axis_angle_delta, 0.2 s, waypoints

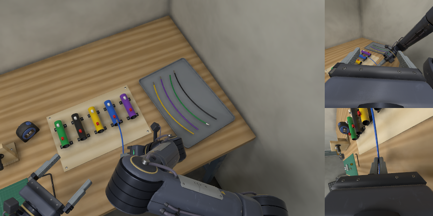R 490 -53 42, 55 52 -65, -25 -64 -73, 4. L 465 107 255, 29 -95 -7, -96 -29 2, 110. Camera 144 40 989, 39 -29 -87, -60 -80 0

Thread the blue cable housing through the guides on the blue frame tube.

right position: 0.7 0.1 -0.6; rotation: 0.56 0.83 -0.03 2.8; gripper: 0.0
left position: 0.0 -0.1 0.0; rotation: 0.69 -0.72 -0.06 0.1
